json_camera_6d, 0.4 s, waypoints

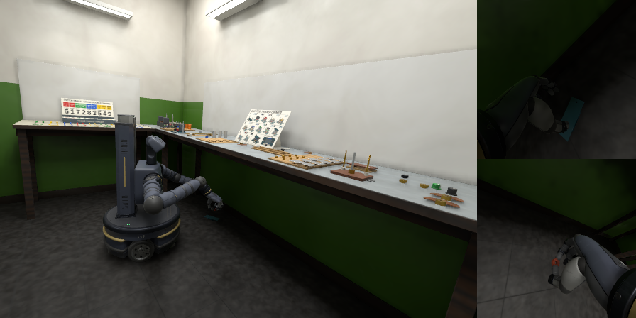R -150 335 1409, -8 98 19, 98 4 19, 5, tips 18 31 106, 18 59 108, 6 44 68, -10 41 61, -22 40 55. L -235 440 2107, -9 98 20, -87 2 -49, 70, tips 14 -5 124, 24 -89 125, 6 -89 125, -10 -40 66, -22 -39 59. Base. Camera 1025, 8 -98 -19
{"right": {"position": [-0.150, 0.335, 1.409], "rotation": [-0.181, -0.203, 0.962, 0.980, 0.042, 0.193], "gripper": 0.005, "thumb": [0.018, 0.031, 0.106], "index": [0.018, 0.059, 0.108], "middle": [0.006, 0.044, 0.068], "ring": [-0.010, 0.041, 0.061], "little": [-0.022, 0.040, 0.055]}, "left": {"position": [-0.235, 0.440, 2.107], "rotation": [0.487, 0.213, -0.847, -0.869, 0.024, -0.494], "gripper": 0.070, "thumb": [0.014, -0.005, 0.124], "index": [0.024, -0.089, 0.125], "middle": [0.006, -0.089, 0.125], "ring": [-0.010, -0.040, 0.066], "little": [-0.022, -0.039, 0.059]}, "base": [0.000, 0.000, 0.000]}

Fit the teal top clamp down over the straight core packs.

{"right": {"position": [-0.150, 0.335, 1.409], "rotation": [-0.184, -0.203, 0.962, 0.979, 0.043, 0.197], "gripper": 0.001, "thumb": [0.018, 0.032, 0.105], "index": [0.018, 0.056, 0.106], "middle": [0.006, 0.044, 0.067], "ring": [-0.010, 0.041, 0.061], "little": [-0.022, 0.040, 0.055]}, "left": {"position": [-0.253, 0.503, 2.149], "rotation": [0.808, 0.184, -0.559, -0.583, 0.118, -0.804], "gripper": 0.072, "thumb": [0.014, -0.003, 0.124], "index": [0.024, -0.090, 0.125], "middle": [0.006, -0.090, 0.125], "ring": [-0.010, -0.040, 0.066], "little": [-0.021, -0.039, 0.060]}, "base": [0.000, 0.000, 0.000]}
